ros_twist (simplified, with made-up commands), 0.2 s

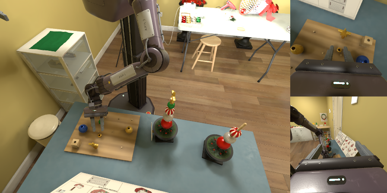R 529 -55 552, -17 98 -7, 98 17 10, 110. L 456 263 71, 46 47 -75, 72 -70 0, 32. Base. Camera 560 669 765, -49 -40 -78, -65 76 1

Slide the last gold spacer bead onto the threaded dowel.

right_twist: {linear: {x: 0.000, y: 0.000, z: 0.000}, angular: {x: 0.00, y: 0.00, z: 0.00}}
right_gripper: {position: 0.110}
left_twist: {linear: {x: 0.016, y: -0.023, z: -0.008}, angular: {x: 0.01, y: 0.01, z: -0.01}}
left_gripper: {position: 0.032}
cmd_vel: {linear: {x: 0.000, y: 0.000}, angular: {z: 0.00}}
